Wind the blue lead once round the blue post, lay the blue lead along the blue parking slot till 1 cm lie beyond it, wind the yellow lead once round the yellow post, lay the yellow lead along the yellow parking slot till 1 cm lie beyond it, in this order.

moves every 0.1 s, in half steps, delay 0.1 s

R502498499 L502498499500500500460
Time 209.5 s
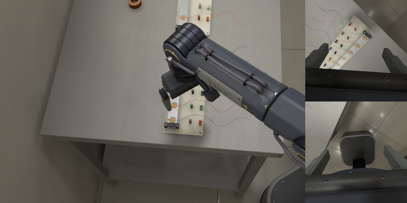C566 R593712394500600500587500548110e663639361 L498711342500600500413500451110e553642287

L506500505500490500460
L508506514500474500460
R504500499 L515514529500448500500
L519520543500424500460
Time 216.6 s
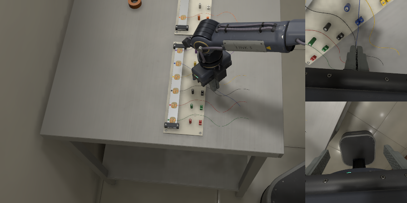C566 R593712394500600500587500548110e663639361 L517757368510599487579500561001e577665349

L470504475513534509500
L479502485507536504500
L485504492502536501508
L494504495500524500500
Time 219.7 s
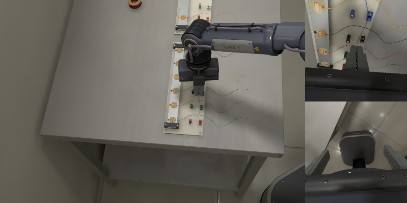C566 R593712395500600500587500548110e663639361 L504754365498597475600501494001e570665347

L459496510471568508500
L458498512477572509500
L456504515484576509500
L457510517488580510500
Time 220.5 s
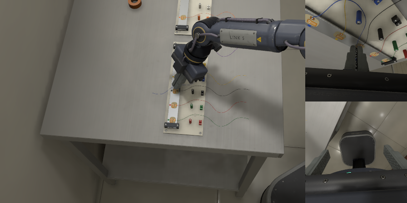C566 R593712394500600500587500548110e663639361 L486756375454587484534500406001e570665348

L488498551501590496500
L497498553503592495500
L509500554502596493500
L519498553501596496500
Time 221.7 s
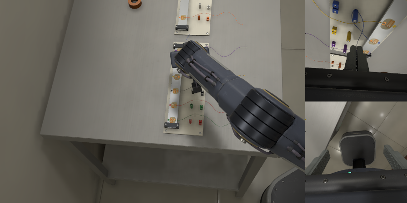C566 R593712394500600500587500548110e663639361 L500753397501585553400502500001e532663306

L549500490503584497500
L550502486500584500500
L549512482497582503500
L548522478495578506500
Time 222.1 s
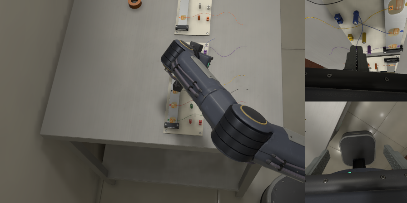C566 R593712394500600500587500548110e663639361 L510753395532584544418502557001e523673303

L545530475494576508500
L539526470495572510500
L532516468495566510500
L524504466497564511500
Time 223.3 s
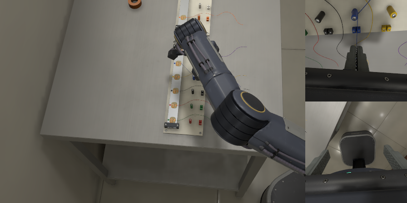C566 R593712394500600500587500548110e663639361 L520758378532594490531500595001e524677313

hold
hold
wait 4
L505500496
L505502496
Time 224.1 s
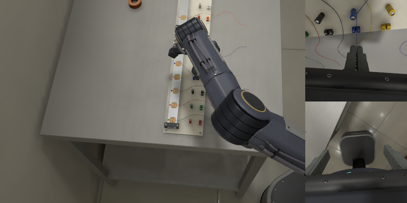C566 R593712394500600500587500548110e663639361 L520758378531594489532500595001e524677313

L503504497
L502508499
L502512499
L501512498
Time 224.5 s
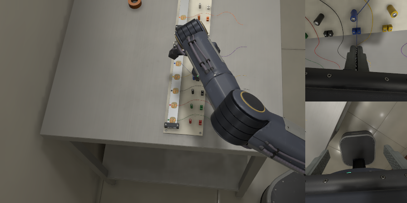C566 R593712394500600500587500548110e663639361 L520759377531594489532500595001e524678313

L501510498
L502506499
hold
L504500499
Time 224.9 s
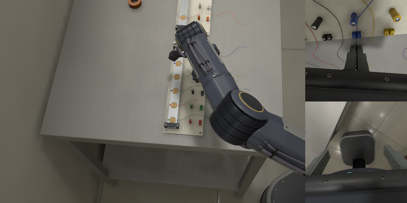C566 R593712394500600500587500548110e663639361 L520761377532594489532500595001e523679313

hold
hold
L499498490500538500500
L493496483500574500500
L488496479500590500500
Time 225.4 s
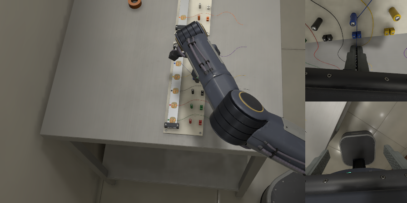C566 R593712394500600500587500548110e663639361 L519761376530594487541500591001e523679314

L483498476501586502508
L487498483501556502500
hold
L502498499498504501500
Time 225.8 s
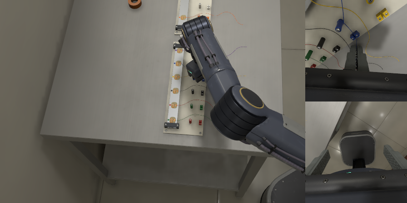C566 R593712394500600500587500548110e663639361 L516761372518595473583500556001e524680316

hold
hold
L502496499
L504484499
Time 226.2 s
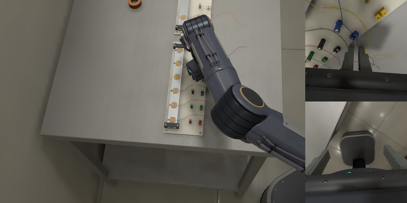C566 R593712394500600500587500548110e663639361 L516761373518594472584501555008e524680317

L504470499502498501504
L508462500507486504500
L513462502513470511491
L525468516524448524500
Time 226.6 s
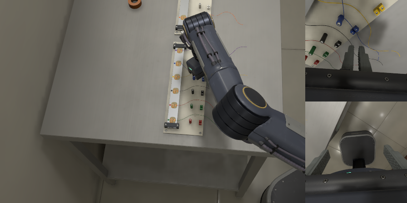C566 R593712394500600500587500548110e663639361 L517757373518595474582500558008e525677315

L535480527530432533500
L531500522525440528500
L518516511516458520500
L505518503507478510500
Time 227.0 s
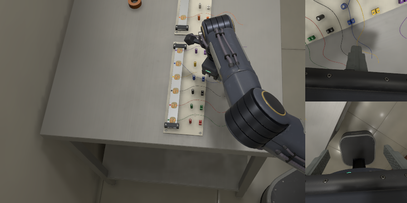C566 R593711394500600500587500548110e663639361 L522753377505600496552501585000e531665307

L502508501503492503512
hold
hold
hold
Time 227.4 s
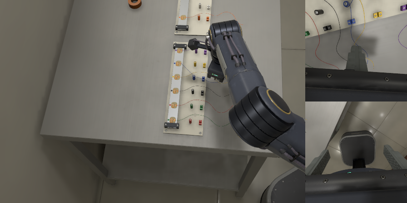C566 R593712394500600500587500548110e663639361 L523756377500600500544500590000e532663307

hold
hold
hold
hold
L507508494501480502500
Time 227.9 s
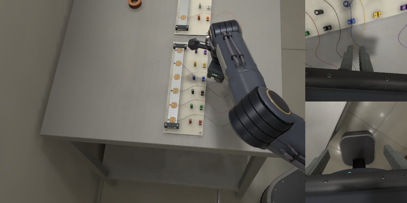C566 R593712394500600500587500548110e663639361 L523755377500600500544500590012e532663307

L512518490501462502500
L512522492500456500500
L509522495500460500500
L505518496500474500500
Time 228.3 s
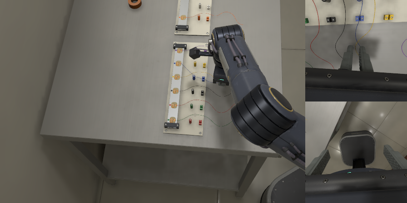C566 R593712394500600500587500548110e663639361 L524759376500600500520500598012e532663308

L503512497
L504506499
L504504499500502500497
hold
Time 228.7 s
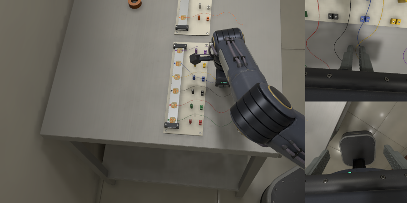C566 R593712394500600500587500548110e663639361 L525762376500600500513500599012e532663309

hold
hold
L502498499500500500497
hold
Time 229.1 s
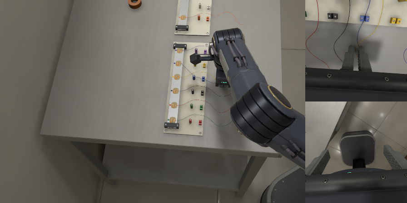C566 R593712394500600500587500548110e663639361 L525762376500600500514500599002e532663309

hold
hold
hold
L504490499500486500500
L506482505499470498500
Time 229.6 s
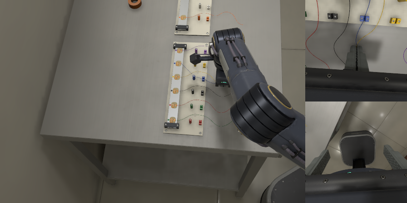C566 R593712394500600500587500548110e663639361 L525762376500600500513500599001e532663309

L515476529499462498500
L522476556501460498500e507512538
L520484575501458498500
L507494583501456498500
